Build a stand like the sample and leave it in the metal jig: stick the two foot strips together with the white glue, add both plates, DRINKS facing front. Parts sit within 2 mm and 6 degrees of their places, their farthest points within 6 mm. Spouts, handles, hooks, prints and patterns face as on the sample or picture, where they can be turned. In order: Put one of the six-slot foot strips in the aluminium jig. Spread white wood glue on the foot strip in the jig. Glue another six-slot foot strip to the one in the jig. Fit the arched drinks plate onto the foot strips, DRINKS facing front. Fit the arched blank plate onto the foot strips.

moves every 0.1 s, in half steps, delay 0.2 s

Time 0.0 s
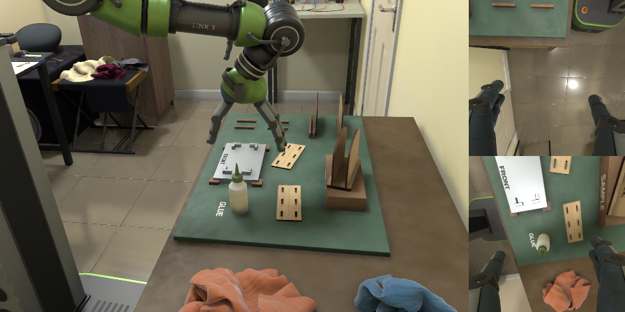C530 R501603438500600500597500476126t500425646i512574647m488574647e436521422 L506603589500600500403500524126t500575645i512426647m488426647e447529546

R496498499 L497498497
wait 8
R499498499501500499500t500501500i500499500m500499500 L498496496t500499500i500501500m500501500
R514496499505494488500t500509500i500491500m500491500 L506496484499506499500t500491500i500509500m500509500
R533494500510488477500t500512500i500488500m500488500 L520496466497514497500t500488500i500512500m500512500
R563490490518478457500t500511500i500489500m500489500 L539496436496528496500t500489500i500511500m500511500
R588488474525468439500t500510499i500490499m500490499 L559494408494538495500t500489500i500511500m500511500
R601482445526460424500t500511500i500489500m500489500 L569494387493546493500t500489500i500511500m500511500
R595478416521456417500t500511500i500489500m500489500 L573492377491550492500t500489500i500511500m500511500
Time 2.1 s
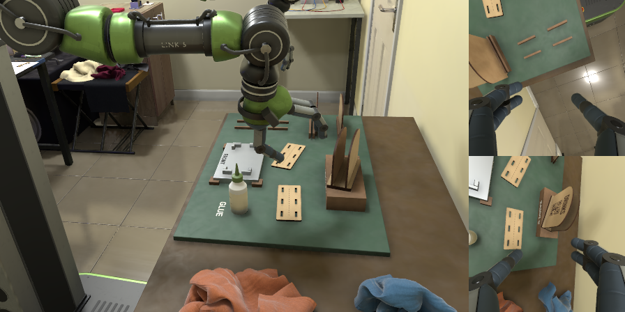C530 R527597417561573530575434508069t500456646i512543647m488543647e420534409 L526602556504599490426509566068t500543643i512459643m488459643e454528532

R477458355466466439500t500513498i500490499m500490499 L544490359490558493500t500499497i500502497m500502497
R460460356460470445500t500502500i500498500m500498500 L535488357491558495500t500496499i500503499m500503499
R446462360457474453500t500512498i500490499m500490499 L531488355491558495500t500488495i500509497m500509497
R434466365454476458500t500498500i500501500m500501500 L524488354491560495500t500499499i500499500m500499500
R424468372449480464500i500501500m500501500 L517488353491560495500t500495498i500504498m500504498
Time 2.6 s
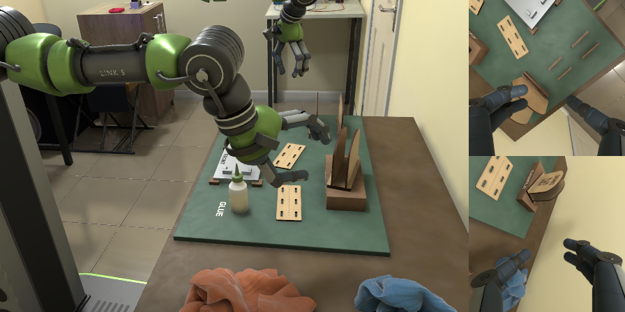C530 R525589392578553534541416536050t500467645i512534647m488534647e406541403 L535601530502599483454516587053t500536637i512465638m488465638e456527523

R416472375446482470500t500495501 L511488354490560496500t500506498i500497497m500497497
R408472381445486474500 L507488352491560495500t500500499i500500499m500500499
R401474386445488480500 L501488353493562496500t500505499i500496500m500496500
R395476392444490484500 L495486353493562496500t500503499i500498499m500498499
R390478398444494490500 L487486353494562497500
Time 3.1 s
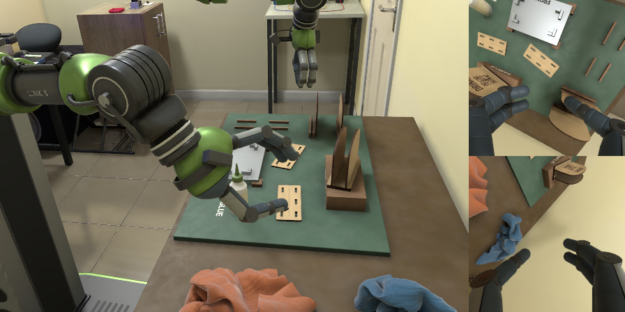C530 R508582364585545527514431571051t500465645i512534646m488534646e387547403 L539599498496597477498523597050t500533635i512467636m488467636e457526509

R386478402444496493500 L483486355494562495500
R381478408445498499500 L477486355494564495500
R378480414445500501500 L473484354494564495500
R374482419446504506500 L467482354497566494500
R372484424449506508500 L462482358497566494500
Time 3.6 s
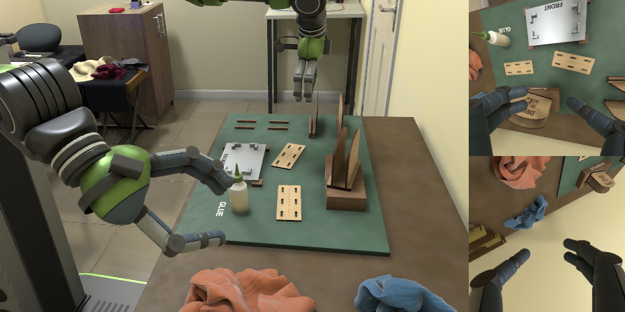C530 R488578345586548514508458590051t500465645i512534646m488534646e376549408 L536596471489597477536525590054t500536634i512465635m488465635e456524499

R368486432454510512500 L457482359497566494500
R369488439458510513500 L452484362498566493500
R389492453467510513500 L448482361498568493500
R415494466475508510500 L442482364500568492500
R449496481485506505500 L439480364500570492500
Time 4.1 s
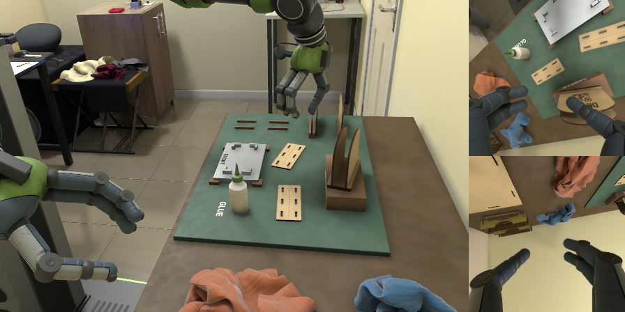C530 R462576330583555494514490599051t500465645i512534646m488534646e365549418 L529593443483597483573524564054t500536634i512465635m488465635e452522487

L437480367499570489500
L432478369499570489500
L428478371501570487500
L425474371501570484500
L426472373502572483500
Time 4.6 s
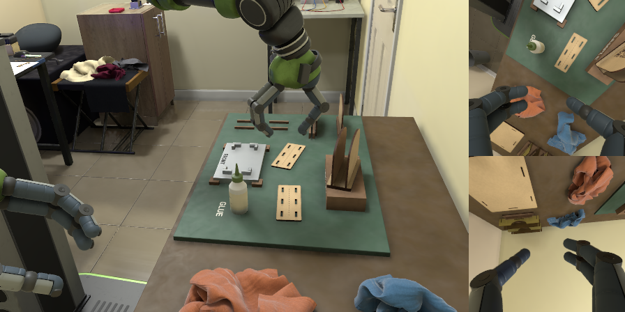C530 R454576326581557486517500598051t500465645i512534646m488534646e363548422 L515589413484598493597517518054t500536634i512465635m488465635e445520473

R497498503 L426468376502574480500
L430468383500574479500
L444472404500562482500
L462476428499548483500
L478482459499530489500
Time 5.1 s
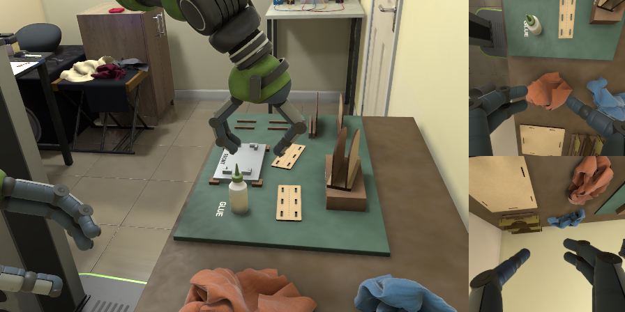C530 R454576326581557486517500598051t500465645i512534646m488534646e363548422 L503584390494600500596506473054t500536634i512465635m488465635e438518465

hold
hold
L499498501
hold
hold
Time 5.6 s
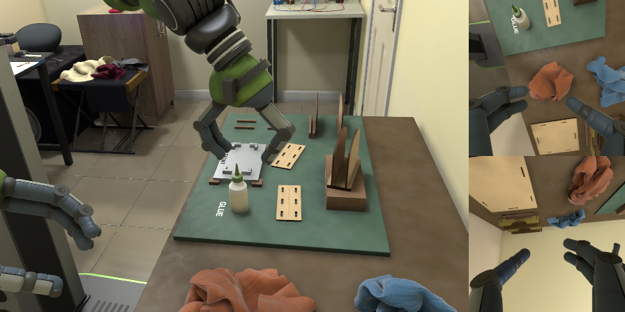C530 R454576326581557486517500598051t500465645i512534646m488534646e363548422 L500582383500600501590500457054t500536634i512465635m488465635e435517462

hold
hold
hold
R497496506 L496496507
hold
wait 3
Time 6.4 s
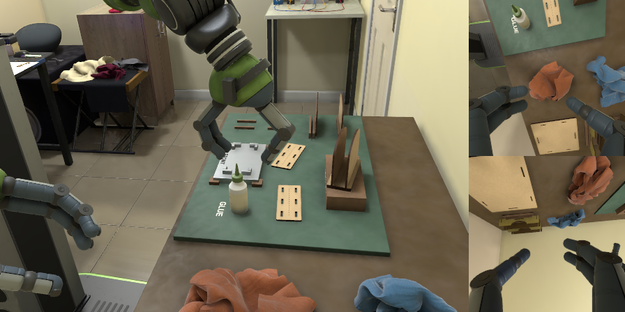C530 R454575326581557486517500598051t500465645i512534646m488534646e362548423 L499582383500600500590500457054t500536634i512465635m488465635e435518462

hold
B500504500
B500512500
B501522500
B501531500
B502540500
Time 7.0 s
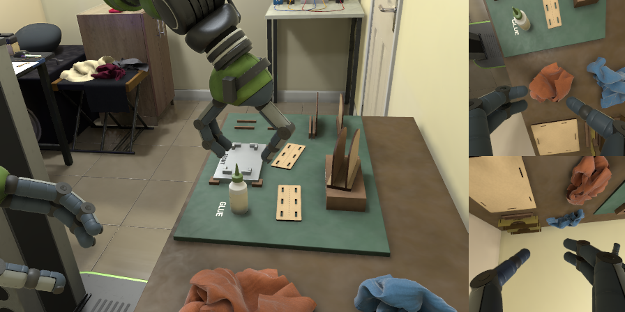C530 R454576328581557486517499598051t500465645i512534646m488534646e363548425 L500582385500600501590500457054t500536634i512465635m488465635e435518464

B502548499
B502555499
B502561500
B503565500
B503569499
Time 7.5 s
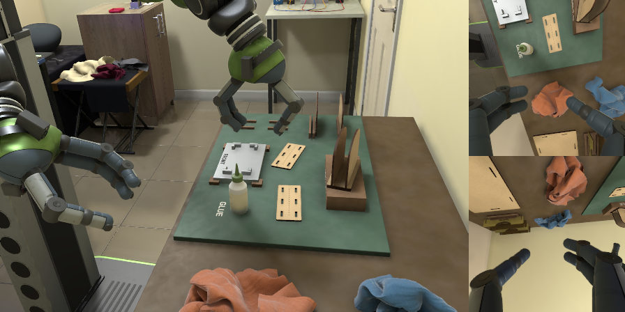C530 R461575352581557486517500598051t500465645i512534646m488534646e369548445 L507582409500600500590500457054t500536634i512465635m488465635e441518485

B503571499
B502573500
B502573500
B502572500
B503568499
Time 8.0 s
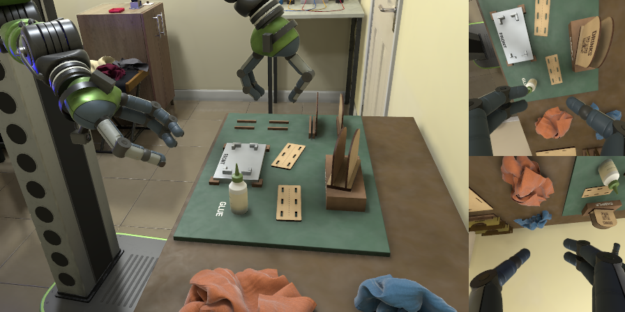C530 R472575390581557486518500598051t500465645i512534646m488534646e381548487 L518582447500600500590500456054t500536634i512465635m488465635e454518526

B503564499
B503559499
B502553500
B502546500
L497498500 B501538500
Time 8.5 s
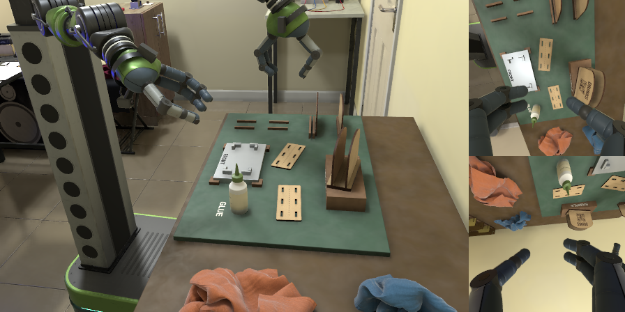C530 R480575419581557485518500598051t500465645i512534646m488534646e389548513 L526582476500600500590500456054t500536634i512465635m488465635e461518552

B501529500
B500520500
B500511500
hold
hold
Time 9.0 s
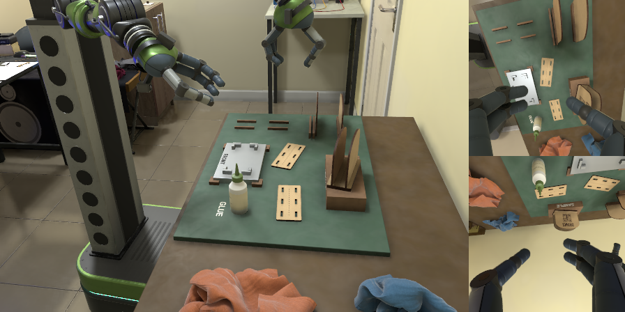C530 R485575435581557485518500598051t500465645i512534646m488534646e394548531 L531581492500600500590500456054t500536634i512465635m488465635e467518571

hold
hold
hold
hold
hold
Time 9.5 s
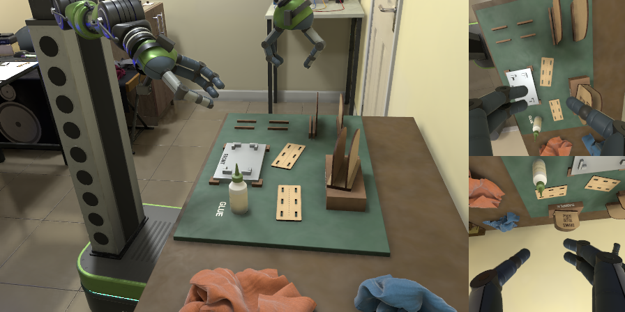C530 R484576434581557486518499598051t500465645i512534646m488534646e394548531 L530582490500600501590500456054t500536634i512465635m488465635e467518570

hold
hold
hold
R499502501 L497502503
R499508504e501512499 L499510504e501510499
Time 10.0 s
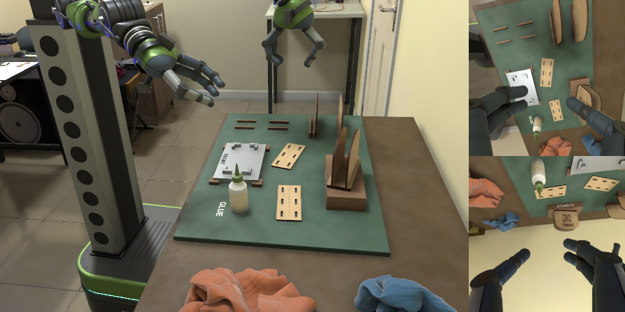C530 R485576434581557486518500598051t500465645i512534646m488534646e394548531 L531582491500600500590500456054t500536634i512465635m488465635e467518571

R497520506e501524499 L499522504e501522499
R499536504e501540499 L499536504e501538499
R497548503e501550499 L499548504e503546497
R499562501e501554499 L499560501e503550497
R499566501e501556499 L499566501e503552497
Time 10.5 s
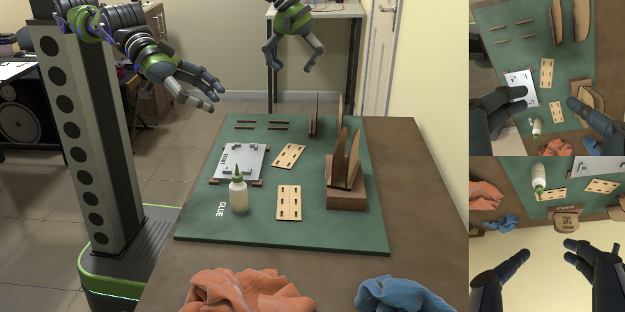C530 R485581435581557486518500598051t500465645i512534646m488534646e394553531 L531587491500600500590500456054t500536634i512465635m488465635e467523571

R499564501e501556499 L499564501e503552497
R497558503e501556499 L497558503e501554499
R499554504e501556499 L499554504e501554499
R499552504e501556499 L499552504e501554499
R500552503e501556499 L497554503e501554499
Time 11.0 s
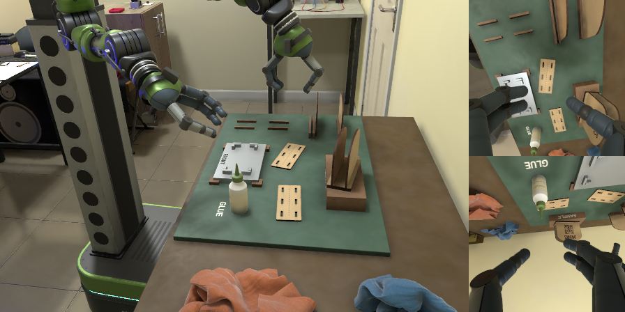C530 R485592434581557486518500598051t500465645i512534646m488534646e394562532 L531599491500600500590500456054t500536634i512465635m488465635e467531570

R499550501e503556497 L497552503e501554499
R499552501e503556497 L499552501e501552499
R499554501e501556499 L499552501e501552499
R497554503e501556499 L499554501e501552499
R497554503e501556499 L497554503e501554499
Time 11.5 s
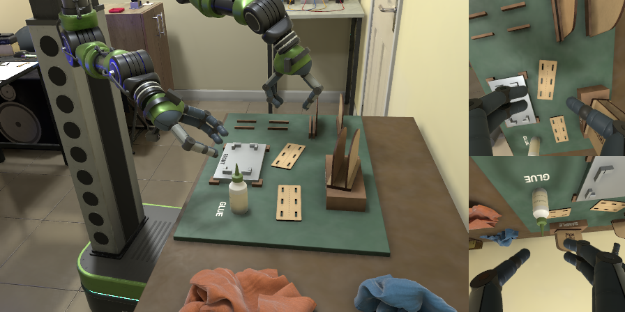C530 R485603434581557486518500598051t500465645i512534646m488534646e394573532 L531610491500600500590500456054t500536634i512465635m488465635e467543570

R497552503e501556499 L499552504e501554499
R499552501e501556499 L499552504e501554499
R499552501e501556499 L499550504e501554499
R499552501e501556499 L499552501e501552499
R499552501e501556499 L499552501e501554499
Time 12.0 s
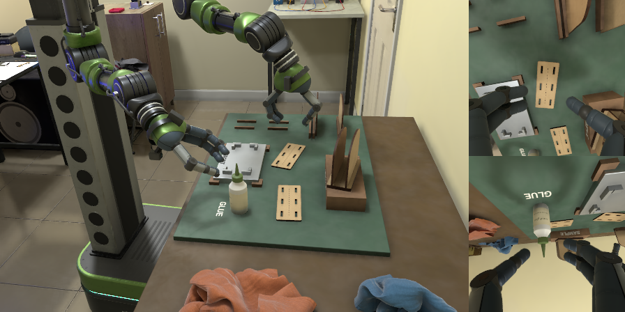C530 R484614435581557486518500598051t500465645i512534646m488534646e394584532 L531621491500600500590500456054t500536634i512465635m488465635e467554570

R499546501e501558499 L499548501e501554499
R500536503e501552499 L497536503e500550500
Re501536499 L497522503e500534500
R499508504
R497502503
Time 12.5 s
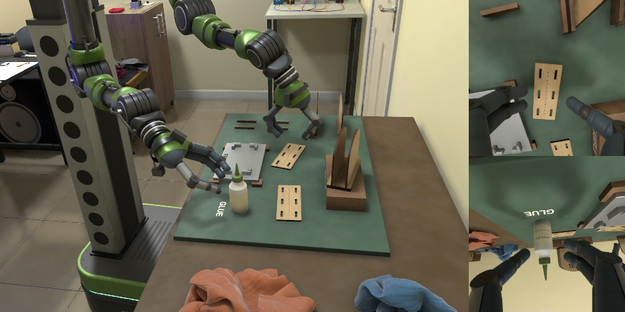C530 R485624434581557485518500598051t500465645i512534646m488534646e394596531 L531630491500600500590500456054t500536634i512465635m488465635e467565570

hold
hold
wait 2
R499500499 L497514497
R497500497 L493532493
R495500493 L491550492
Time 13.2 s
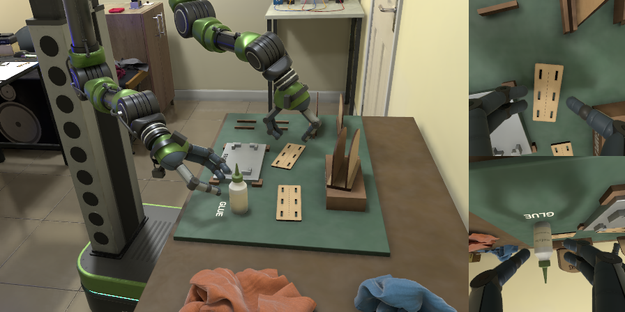C530 R484625435581557486518500598051t500465645i512534646m488534646e394598531 L531631491500600500590500456054t500536634i512465635m488465635e467567571

R494502492 L491558495
R494502492 L496548499
R494500495 L497534500
R496498496
hold
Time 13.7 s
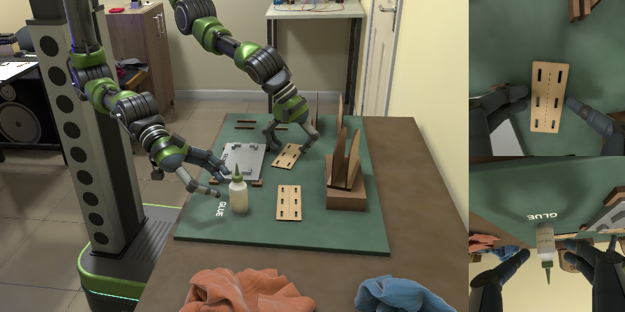C530 R484625433581557486518500598051t500465645i512534646m488534646e395598531 L530640490500600501590500456054t500536634i512465635m488465635e468563567

hold
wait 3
R500500503
Lt500501501m500499501
R500500503500498500500 Li500499501
hold
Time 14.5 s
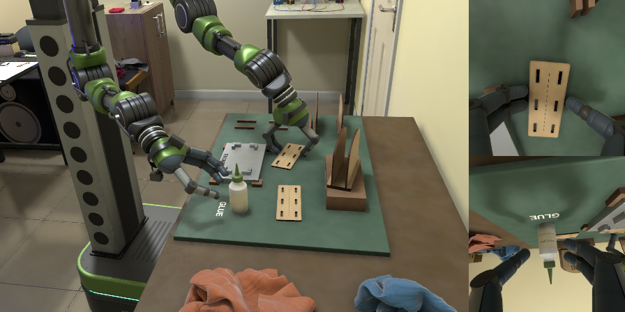C530 R484625432581557486518500598051t500465645i512534646m488534646e395598530 L530641489501600500590499456053t500536633i512465634m488465634e468563567

hold
hold
hold
Lt500496496i500505496m500505496
hold
Lt500495497
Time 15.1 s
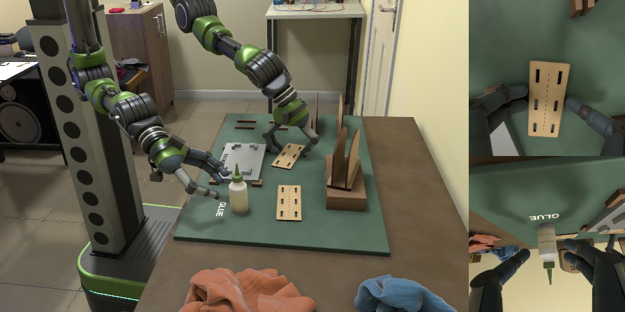C530 R484626432581557486517500599051t500465645i512534646m488534646e395598530 L530641489500600500590500456052t500535633i512466634m488466634e468563567

Lt500496499i500503499m500503499
Lt500495500i500505500m500505500
Lt500500499i500505500m500505500
R499498501 Lt500498499i500501499m500501499
L499502504t500497499i500501499m500501499
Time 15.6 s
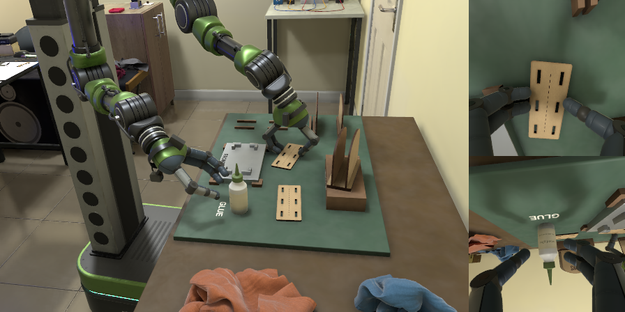C530 R484625432581557486517500599051t500465645i512534646m488534646e395598530 L530642490500600500590500456041t500530630i512472631m488472631e468563567

L500500503t500497499
L499496504t500496499i500502499m500502499
L497486503i500503499
L496474504
L484458499500496500500
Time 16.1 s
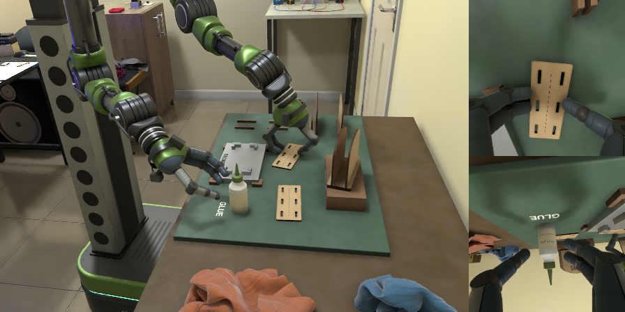C530 R484626432581557486517500599051t500465645i512534646m488534646e395598530 L530642490500600500590500456040t500529629i512472630m488472630e468563567

L466446496500492500500
L437442486500484500500
L411446479500478500500
L388460475500472500500
L375476471500470500500
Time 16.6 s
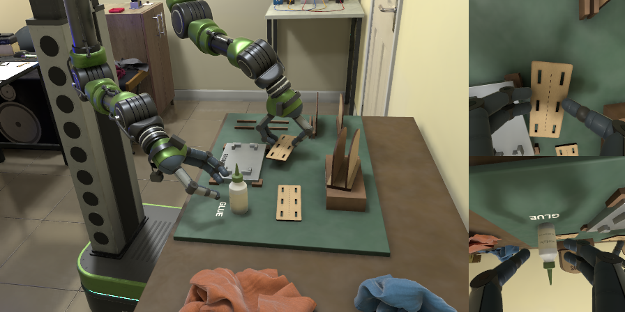C530 R484626432581557486517500599051t500465645i512534646m488534646e395598530 L524633488500600500592500461040t500529629i512472630m488472630e464567569

L378494471500472500500
L394512474500474500500
L421522483500480500500
L451526491
L476520497
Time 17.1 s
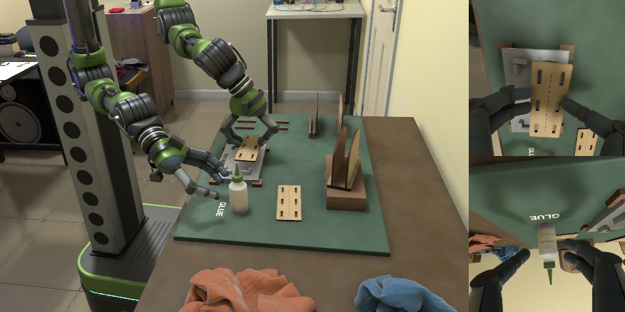C530 R484626432581557486517500599051t500465645i512534646m488534646e395598530 L501631482500600500598500479040t500529629i512472630m488472630e453570567

hold
hold
hold
hold
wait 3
R510502501 L499500504497500500500
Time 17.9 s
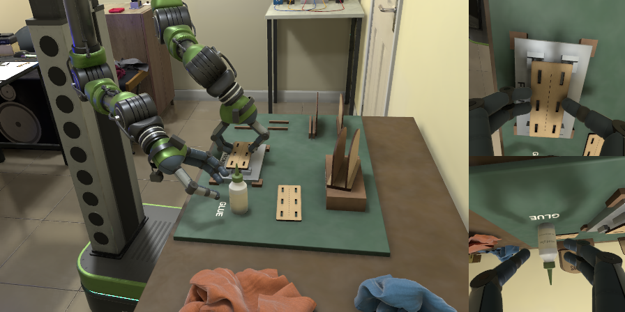C530 R484626432581557486517500599051t500465645i512534646m488534646e395598530 L497634481500600500598500483040t500529629i512472630m488472630e450570565

R520508499 L500502506
R537516495 L500508506
R545522495499500501500 L502512504
R545522495 L500518503
R539518495 L499518501
hold
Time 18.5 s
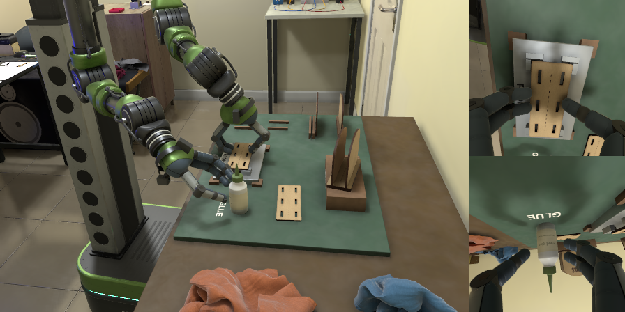C530 R489628431581557486517500599051t500465645i512534646m488534646e397598526 L497636481500600499598500482040t500529629i512472630m488472630e450571566

R513504501
hold
hold
R499498501
hold
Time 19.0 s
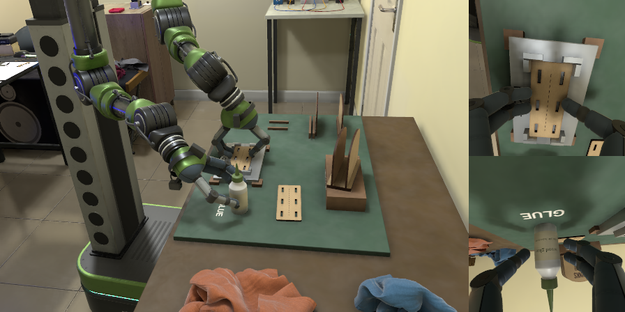C530 R494631431581558486517500599051t500465645i512534646m488534646e398598524 L497638481500600499598500483040t500529629i512472630m488472630e450570566

hold
hold
R497498500
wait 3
Rt500504500i500496500m500496500 Lt500498500i500502500m500502500
Rt500505500i500495500m500495500 Lt500499500i500501500m500501500
Rt500505500 Lt500501500i500499500m500499500
Rt500505500i500495500m500495500 Lt500502500i500497500m500497500
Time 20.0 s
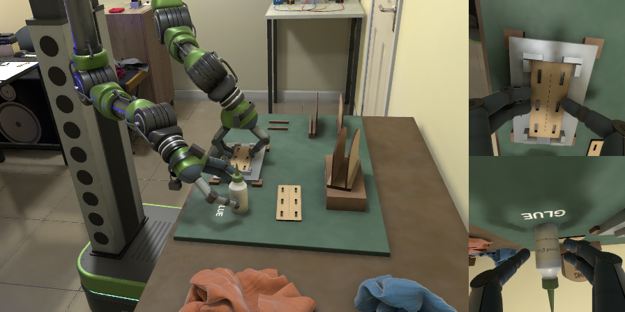C530 R493631430581558486517500599050t500466646i512533646m488533646e399598524 L497638481500600499598500483040t500529629i512472630m488472630e450570566

Rt500505500i500495500m500495500 Lt500504501i500496501m500496501
Rt500505500i500495500m500495500 Lt500505502i500496502m500496502
Rt500505500i500495500m500495500 L499500504
Rt500501500i500495500m500499500 Lt500503502
Rt500503499i500498499m500498499
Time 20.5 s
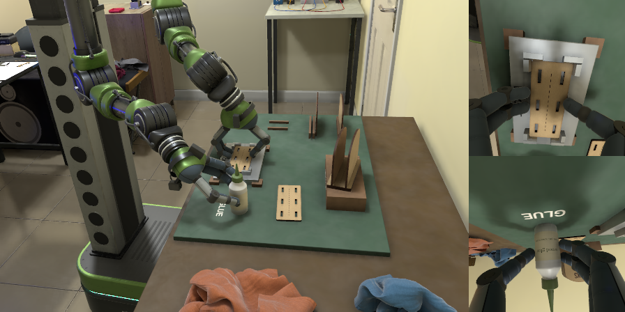C530 R493631430581558486517500599035t500474646i512526647m488526647e399598524 L497638481500600499598500483048t500533630i512468632m488468632e450570566

Rt500507498i500496499m500496499 Li500499500
R499496501t500510497i500495498m500494498 L500498503
R500486503500502500500 L500486503
R499476504504502498500i500493498m500493498 L503470506
R500466508518508498500 L518446516503500500500
R501462514537512495500 L537430531507500501500
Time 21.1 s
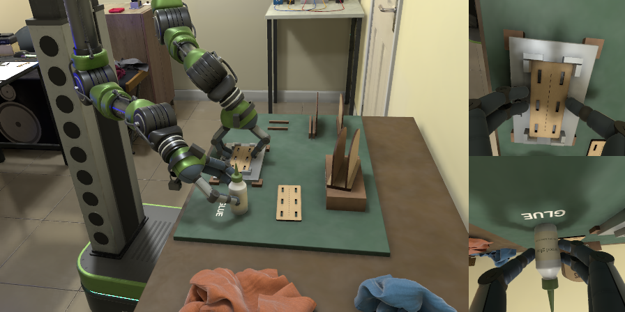C530 R493630430580558486517500599032t500476645i512525646m488525646e399598524 L497637482500600499598500483050t500534631i512467632m488467632e450571566

R504466520558522493500 L561426549513500501500m500499500
R506476527575528489500 L578432563519500503500
R507484531586532489500 L591438572521498503500
R509488535589532488500 L596442576523498502500
R509488538591532488500 L598446580523498502500
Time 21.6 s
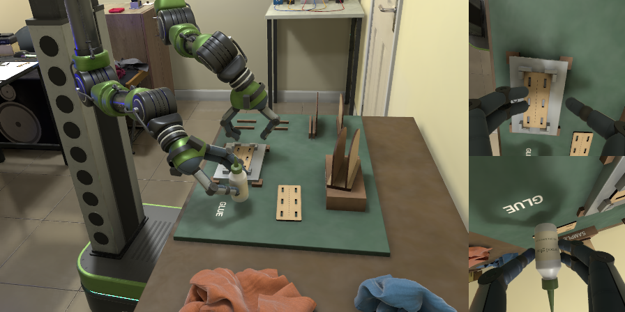C530 R494624434582557494528468590032t500476645i512525646m488525646e402598520 L507625489499600506598502483051t500535631i512467632m488467632e456571568

R509488541591532488500 L598450580524498503500
R509488543591532488500 L599452581524500503500
R511490548591532488500 L600458580524500503500
R513490552591532488500 L603464583524500503500
R513492557591532488500 L603466583524498503500
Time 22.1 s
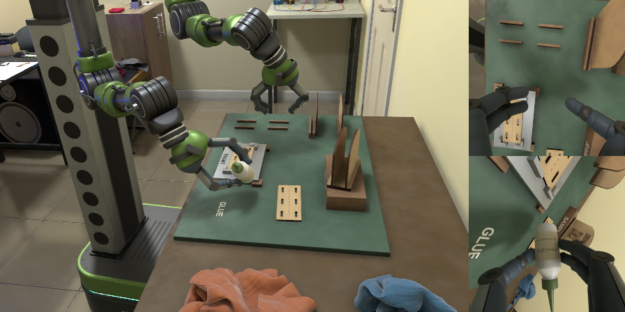C530 R496623441587550508539424551032t500476645i512525646m488525646e406598515 L525615503497598520599506484051t500535631i512467632m488467632e464567569

R514490562593532487500 L600470583523498502500
R515492567593532487500 L596474579523498502500
R516492571593532487500 L578480565518500500500
R518492576591532488500 L558484549514500499500
R518492581591532488500 L533490530508500500500
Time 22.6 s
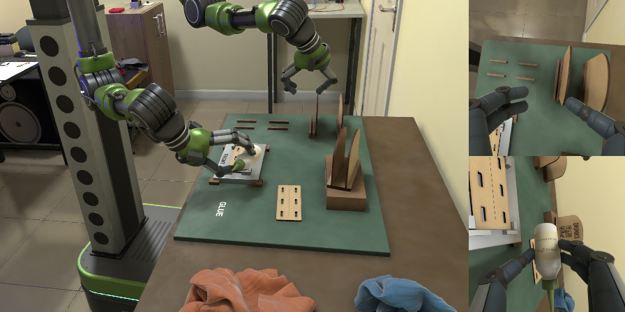C530 R500621452593534514536408486032t500476645i512525646m488525646e406598513 L545609520495593536598511486051t500535631i512467632m488467632e476559569

R518490584591534488500 L515494516
R520490588593534487500
R522490590593534487500
R523492597593532487500
R523492597591532485500
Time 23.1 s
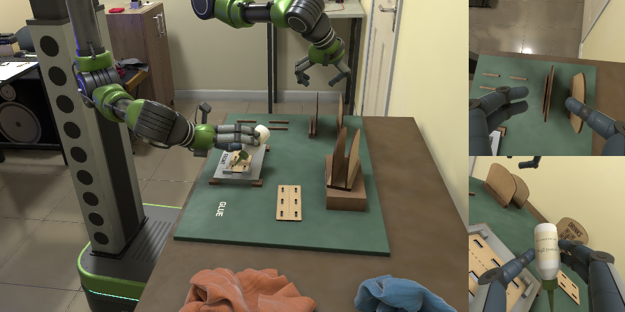C530 R504619467598519508519434427032t500476645i512525646m488525646e402598520 L553607526494591542598512487051t500535631i512467632m488467632e481554569

R522498590584530487500
R518504578572526489500
R511512556551518492500
R505516534529510494500
R501514514
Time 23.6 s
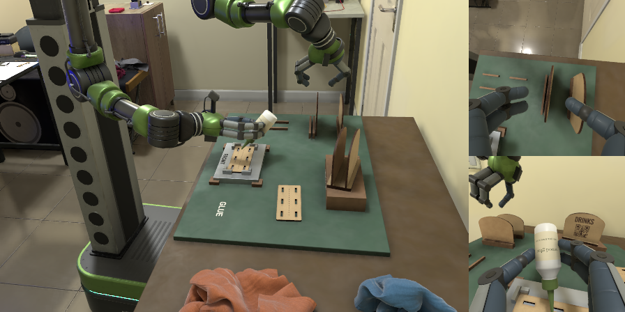C530 R509618485599510494496487401032t500476645i512525646m488525646e392598531 L553607526494591542598512487051t500535631i512467632m488467632e481554569

hold
hold
hold
hold
hold
